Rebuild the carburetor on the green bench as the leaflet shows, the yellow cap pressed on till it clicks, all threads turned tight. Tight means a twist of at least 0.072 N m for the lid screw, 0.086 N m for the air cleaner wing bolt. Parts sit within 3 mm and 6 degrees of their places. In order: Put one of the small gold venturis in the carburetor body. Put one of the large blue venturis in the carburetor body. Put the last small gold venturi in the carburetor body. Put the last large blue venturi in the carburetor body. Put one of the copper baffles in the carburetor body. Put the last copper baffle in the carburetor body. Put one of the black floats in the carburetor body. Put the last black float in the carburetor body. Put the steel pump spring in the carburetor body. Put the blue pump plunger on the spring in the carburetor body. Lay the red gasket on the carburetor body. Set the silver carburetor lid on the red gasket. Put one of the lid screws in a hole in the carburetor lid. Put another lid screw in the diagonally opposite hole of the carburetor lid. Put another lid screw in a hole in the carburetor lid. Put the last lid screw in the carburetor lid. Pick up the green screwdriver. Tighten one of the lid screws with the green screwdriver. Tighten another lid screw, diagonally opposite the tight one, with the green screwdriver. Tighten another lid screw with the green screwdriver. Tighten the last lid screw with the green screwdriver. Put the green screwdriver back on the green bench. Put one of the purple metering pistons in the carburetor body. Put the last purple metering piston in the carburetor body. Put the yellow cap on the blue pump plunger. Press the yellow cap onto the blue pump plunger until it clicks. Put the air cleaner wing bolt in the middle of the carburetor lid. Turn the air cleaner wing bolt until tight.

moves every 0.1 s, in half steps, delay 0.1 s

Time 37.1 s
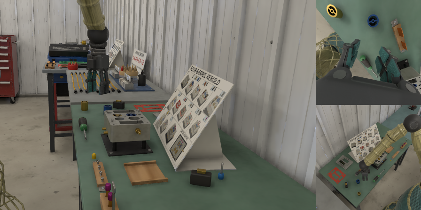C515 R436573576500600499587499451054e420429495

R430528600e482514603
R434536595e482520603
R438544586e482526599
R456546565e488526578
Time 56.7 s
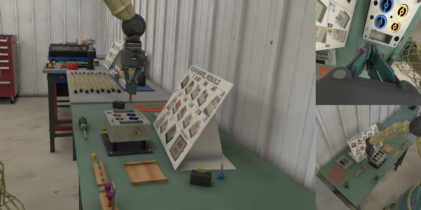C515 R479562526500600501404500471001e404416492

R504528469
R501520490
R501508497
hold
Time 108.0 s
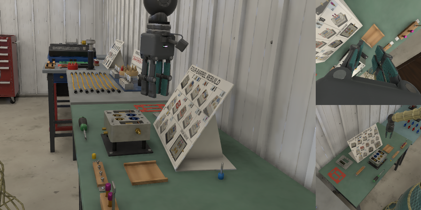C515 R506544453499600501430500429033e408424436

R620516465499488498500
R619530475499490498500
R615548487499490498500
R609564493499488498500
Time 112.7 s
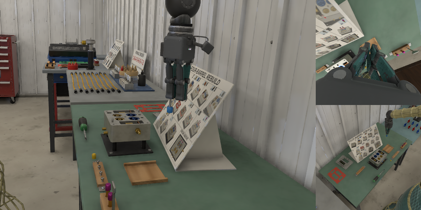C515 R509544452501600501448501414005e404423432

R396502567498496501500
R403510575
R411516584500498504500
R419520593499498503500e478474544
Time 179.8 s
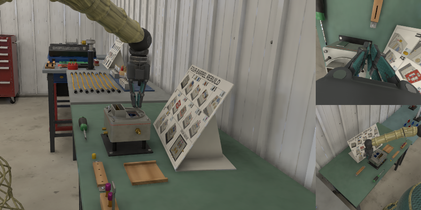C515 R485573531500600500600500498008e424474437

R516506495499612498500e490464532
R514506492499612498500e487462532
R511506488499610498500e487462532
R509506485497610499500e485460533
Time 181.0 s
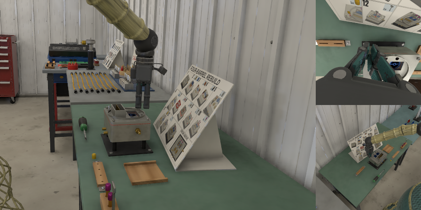C515 R490573526500600500502500400008e418458449

R497506499500500500507
hold
R498504501
hold
hold
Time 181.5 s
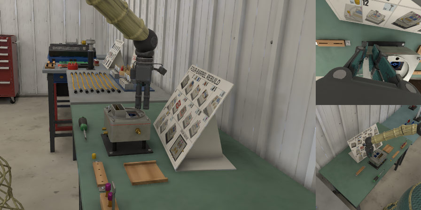C515 R490573526500600500502500400015e418458449

R492486503500498500500
R481468507500492500500
R450466515500472500500
R421478521500448500540e482478476
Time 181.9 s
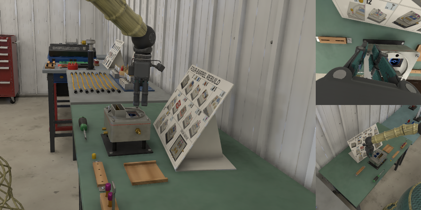C515 R484568528500600500512500401015e415454448

R409494524500428500540e487490468
R407502525500418500540e494500468
R405508526499416503500e499508472
R405512526499416503500e504512476
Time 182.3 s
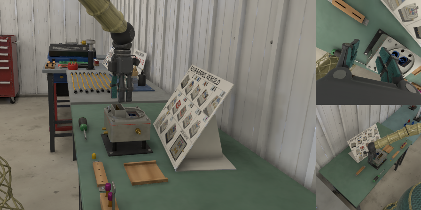C515 R464568533501600500565500424059e414453441

R405520526501414502500e507518481
R409524524501414502500e512522485
R411532523499416503500e516528492
R415538522499416503500e521532499
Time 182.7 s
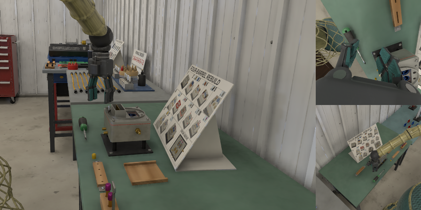C515 R444573539501600500598499478059e416457439

R424554522501422502500e526540507
R438564518501432502500e529544513
R460560511501456502500e526540515
R483546506501480502500e517528513
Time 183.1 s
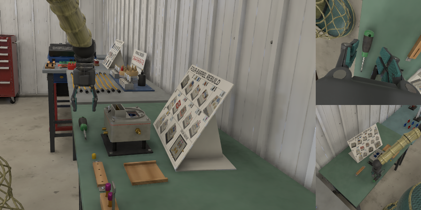C515 R431586542500600500596500527059e421465441

R494526501e509516506
R497510499500500500500e503506501
hold
R500498500500500500500
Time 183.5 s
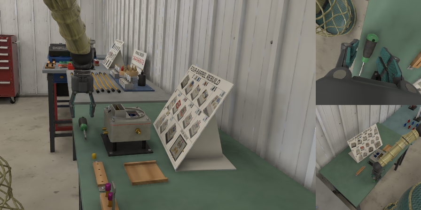C515 R430589543500600500595500530059e422467442

hold
R502502499
R503516501
R506528501500502500500
R504534502
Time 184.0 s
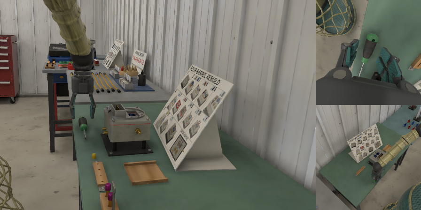C515 R430593543500600500596500529059e423469443

R501532502e511518510
R500530500e511520507
R500528500e509516506
R498518501e506508506
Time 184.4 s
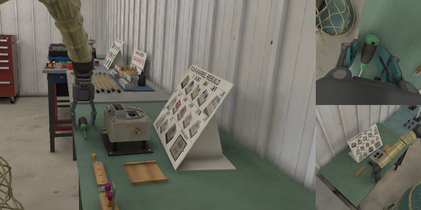C515 R431599543500600500596500529059e426473445

hold
hold
R499500498500500500460
R502500499500500500460
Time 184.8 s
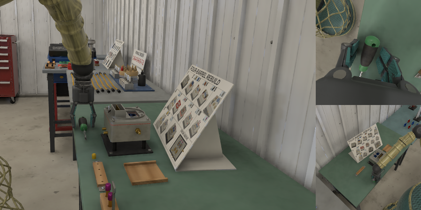C515 R430600543500600500596500529055e426473446

R500498500500500500460
R500498500500500500466
hold
R500500500
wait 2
R500472500503500501500
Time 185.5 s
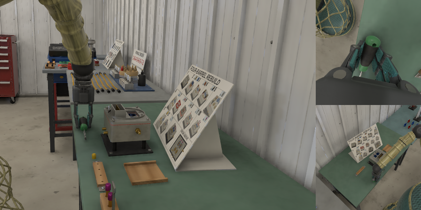C515 R431600543500600500596500529032e426473445

R501444497511502503500
R501422494535506511500e462470401
R502414492561510518500e447476359
R505410490574512520500e442502336
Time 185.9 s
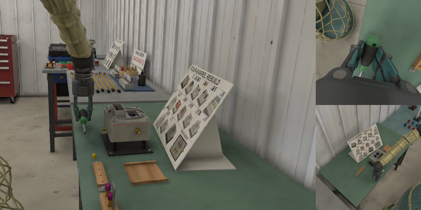C515 R431588542495598518596500526032e418467427

R505412492575512519500e450548329
R505416492573510515500e454588333
R508420490572510514500e457620341
R507422489570510513500e459644358
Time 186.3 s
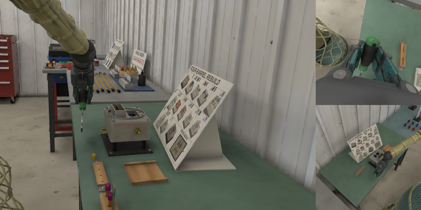C515 R432569540488574566598500518032e408481393

R508430486563510510500e460650383
R509438487557508509500e463650407
R507446489555506508500e466652427
R508464486548506505500e468648445
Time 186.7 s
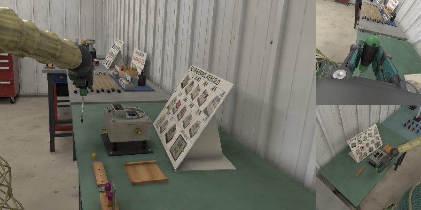C515 R433554537489537592599500512032e400511372

R508484483543506504500
R507508489537506503500e470648471
R504526495534506502500e474640488
R502534499533504503500e472642496
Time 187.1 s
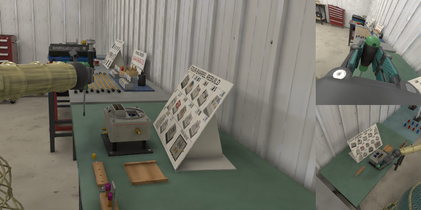C515 R435553534493509599600499507032e394540366

R502536499530504503500e468642506
R502542499524504501500e469622510
R500546500517504501500
R501540502
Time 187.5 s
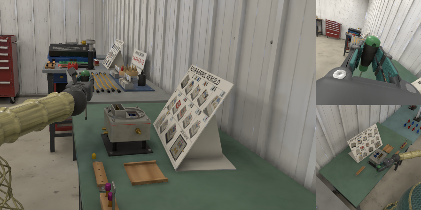C515 R435561533495490599600500505032e388566368

R498530501503500501500
R498516501
hold
hold
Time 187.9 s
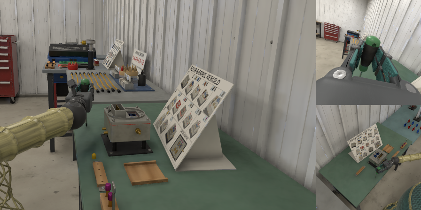C515 R435567533496487599600500504032e387570368

R500504496481500500500e513444487
R499508491466500498500e524392478
R501508487461500498500e527370483
R501508487461500498500e526362489
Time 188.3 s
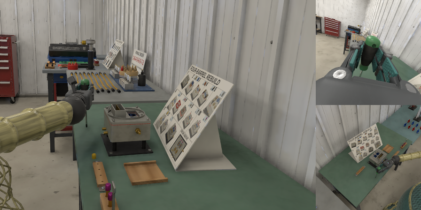C515 R435567532496502600600500504033e390553365

R503510486461500498500e525362499
R501510487461500498500e521364503
R501510490461500498500e523364518
R500508496461500498500e524358527
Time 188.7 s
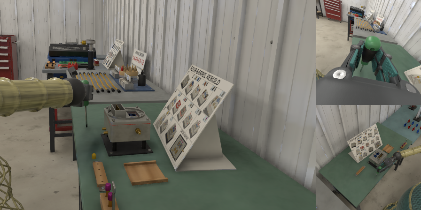C515 R435567529496529596600500504031e395525366

R500508500460500499500e525356541
R499510503457500499500e527352554
R499510503454500498500e523356563
R499510503454500498500
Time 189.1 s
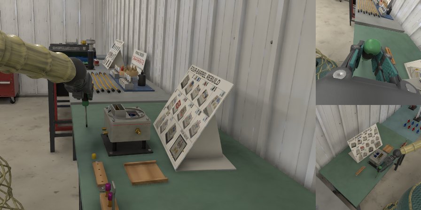C515 R435566529497554584600499504031e399496375

R499512503455500500500
R498514504455500500500
R498514504452500499500
R499516503452500499500
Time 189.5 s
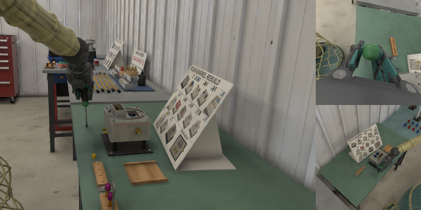C515 R435566529498577564600500504031e400465394

R500516504451500497500
R500516504453500496500
R499516506454500498500e497414634
R499516506466500498500e501446600
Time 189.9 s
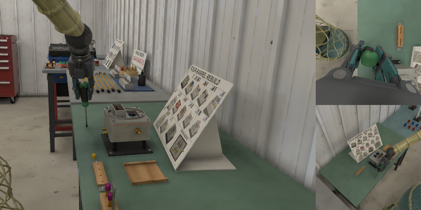C515 R435565529499593537600500504031e398444418

R499516503483500499500e503476554
hold
hold
R499514506503500501500
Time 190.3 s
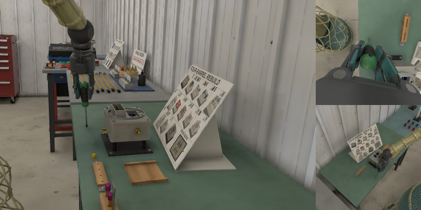C515 R435566529499596527600500504031e398441424

R499514506507500500500
R499512503507500500500
hold
hold
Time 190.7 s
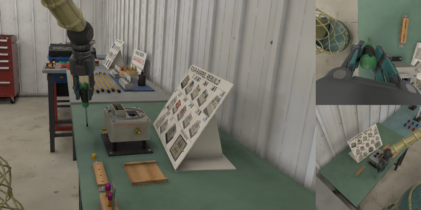C515 R435566529499595531600500504031e399443420

hold
R501482502498490501500
R506456499496476500500
R514442496493446500500
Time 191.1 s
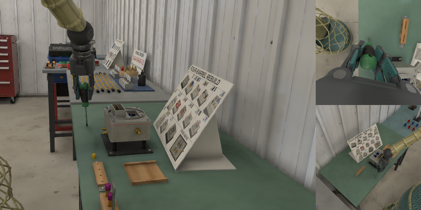C515 R436563529497595530600500509031e398444418

R519442493491416496500
R525446491491400496500e539560480
R528448487490394495500e537550496
R529450486492394491500e532538506
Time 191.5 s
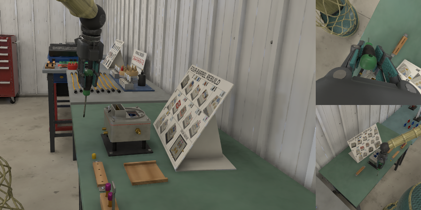C515 R440551527486597517575500566031e405455414

R530450488493394488500e525528510
R533452489497394488500
R534454490499394487500
R535454488501394487500e513522494
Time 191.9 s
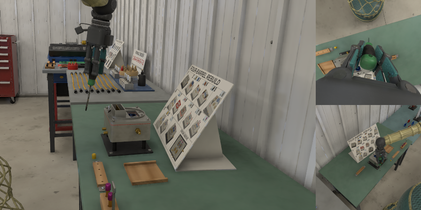C515 R447540524488599502506499600031e409460415

R535454488503394489500e512528485
R538458486505402490500e508530479
R538464486506416491500e505530478
R530484488506446494500e506526482
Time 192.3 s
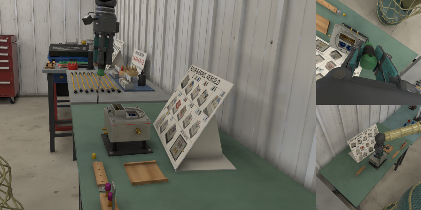C515 R455531521498600499436500577031e411466411

R519508493502474496500e507522489
R511512498e505510497
R503506501500498500500
hold
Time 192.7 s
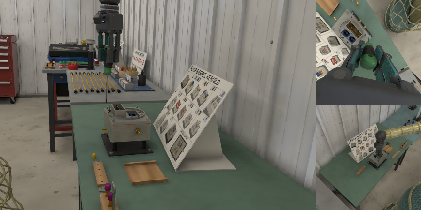C515 R459531519500600500423500564031e412469409

hold
R502512503
R504524507
R503526505
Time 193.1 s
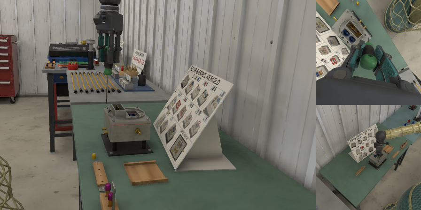C515 R459533519500600500423500563031e413470410

R501518502500506500500
R501510497500544500500e495488503
R502506496499586498500e485470507
R504506495499604498500
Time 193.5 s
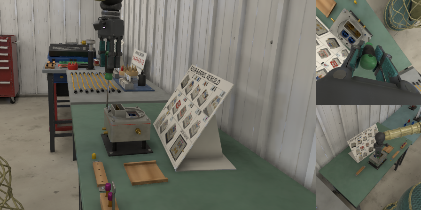C515 R460536519500600500439500579031e412467410

R503508493498608501500e480456513
R500508493498610501500e479456511
R497508492499610498500e476454515
R497508492497610499500e473452517
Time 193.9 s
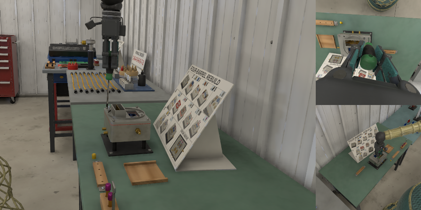C515 R460536518500600501515499599031e407457413

R496508493498612501500e472448522
R494508494498614501500e469444526
R492508495498614501500e468442532
R491508496498614501500e465442538
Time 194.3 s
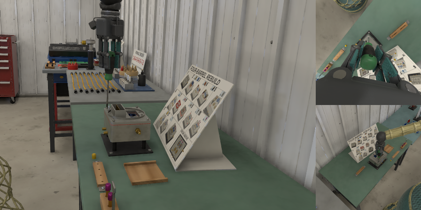C515 R460536517500600501583499555031e400445418

R491508496497614502500e465440546
R492508498497604502500e468446546
R494508499497562502500e482468532
R496508498498522501500
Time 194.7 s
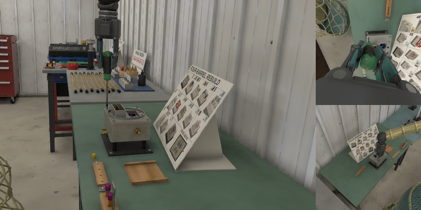C515 R458535516501600501598499482031e393435425

hold
hold
R498506504498544501500
R497504507498588501500e474456556
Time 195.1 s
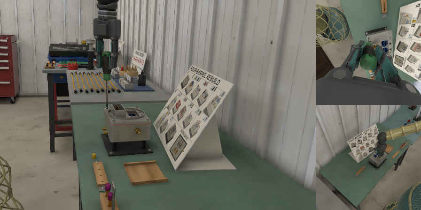C515 R458535516501600501597500474031e391432427

R496504509498606501500
R497504507497608499500e460450572
R496504505499608498500
R497504502499606498500
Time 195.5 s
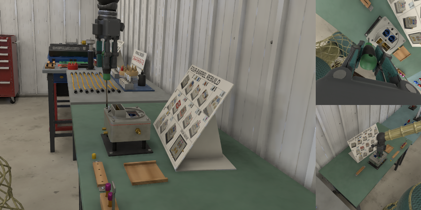C515 R457535518500600500550500413031e383422442

R498504504497606499500e458458588
R499504506496606500500
R500504504496608500500
R502504503497608499500e463476599
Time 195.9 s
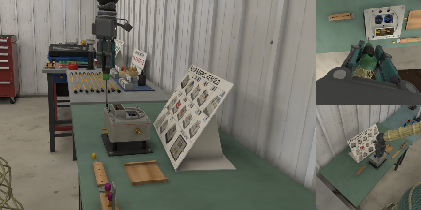C515 R457535519500600501473501404031e373414461

R504504502497606499500
R504504500496606500500
R504504500496606500500e465496607
R503504501496606500500e469500595
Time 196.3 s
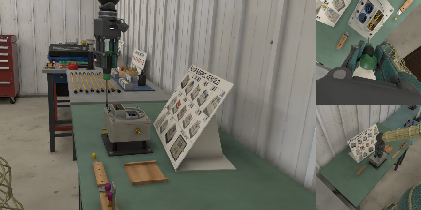C515 R458535519500600501412501453031e366411481

R503504501497600499500e483504563
R502504499497594499500e496502524
R502504499497566499500e504502502
hold
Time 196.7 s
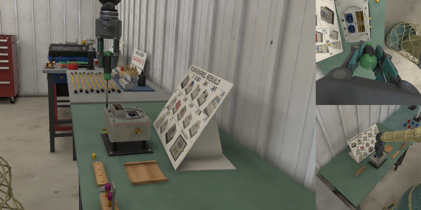C515 R458535519500600500402500522031e364411487

R500504500500506500500
hold
hold
R498500501500492500500e504500488
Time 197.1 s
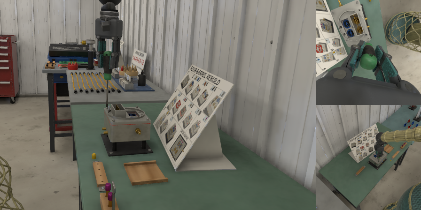C515 R458535519500600500404500529031e364411487

R498498501500482500500e513500464
R498496501500456500500e526502432
R499496498501432502500
R499498498501416502500e534510415
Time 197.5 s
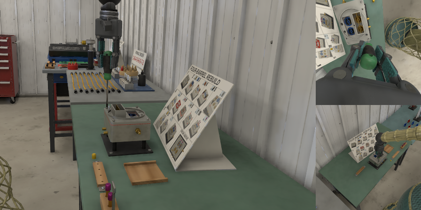C515 R458535519500600500400500505031e368411476

R498500501501402502500
R496500500501392502500e543522402
R497498499501388502500
R499498498503390501500e544534409
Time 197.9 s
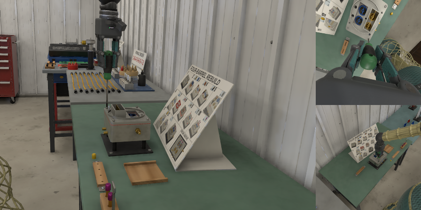C515 R458535519500600500424500435031e377416456

R499500498501400502500
R499500498501408502500
R500498500501406502500
R499498498501396502500
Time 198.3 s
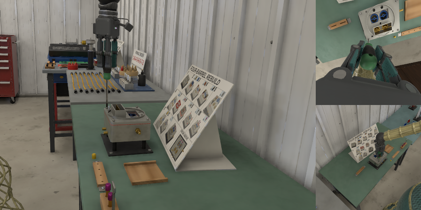C515 R458535519500600500489500401031e385423440

R501500497501388502500
R502500499503386501500e540554435
R501500502503386501500e542560439
R502500499500386500500
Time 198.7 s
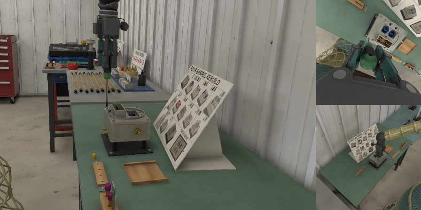C515 R458535518500600500566500425031e393435427

R502500499500386500500e539560452
R501500502501386502500
R503500501501386502500e537560461
R503500501501388502500
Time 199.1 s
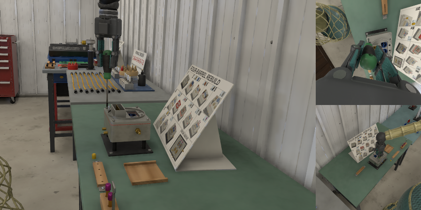C515 R458535518500600500600500502031e401448417

R502500503501392502500e530556472
R502500503501392502500
R502500503500390500500e527554479
R499498503502390499500
